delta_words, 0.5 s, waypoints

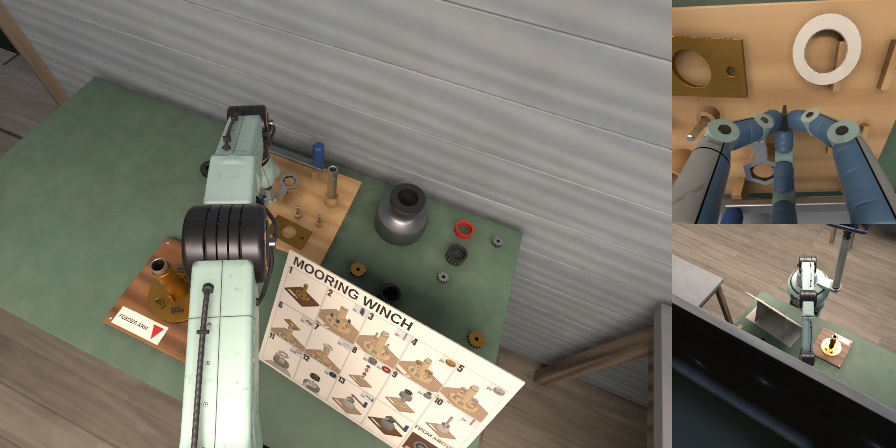R -150 811 561, 0 100 1, -56 -1 83, 5, tips 0 -10 147, 9 6 147, -9 5 146. Base. Camera 867, 3 86 51, 100 -4 0

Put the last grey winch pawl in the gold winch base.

R left 65 up 101 near 17 tipaway 4 ccw 17 tipright 1 close 5t500505498i494495497m504497498 B500500500
